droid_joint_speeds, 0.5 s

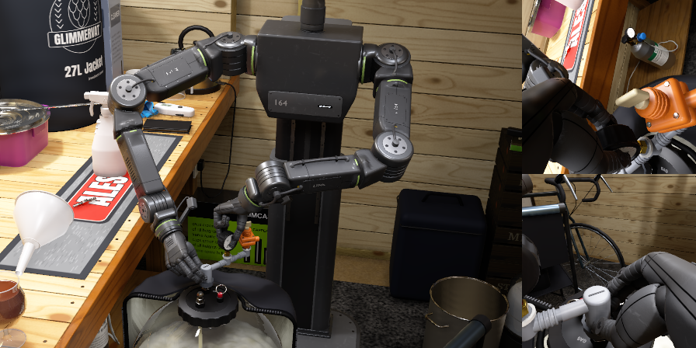R joints 74 51 -123 87 -101 -15 -129, 536 -179 845, 4 69 -73, 99 8 13, 16, tips 11 27 103, 18 56 105, 5 54 105, -8 37 46, -18 36 42. L joints 63 8 -80 75 89 -57 -75, 483 -136 912, 29 -18 -94, 57 82 2, 14, tips 12 -20 104, 18 -46 105, 8 -47 106, -8 -36 47, -19 -35 42. Torso joints 779. Camera 1878 141 1762, -89 -13 -43, -16 99 3

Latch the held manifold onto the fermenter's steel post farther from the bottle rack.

[0.00, 0.00, 0.00, 0.00, 0.00, 0.00, 0.00, 0.99, 0.000, 0.000, 0.000, 0.000, 0.000, 0.000, 0.000, 0.000, 0.000, 0.000, 0.000, 0.000, 0.000, 0.000, 0.000, 0.00, 0.00, 0.00, 0.00, 0.00, 0.00, 0.00, 1.00, 0.000, 0.000, 0.000, 0.002, -0.003, 0.001, -0.002, 0.000, -0.002, 0.000, 0.000, 0.000, 0.000, 0.000, 0.000, 0.000]
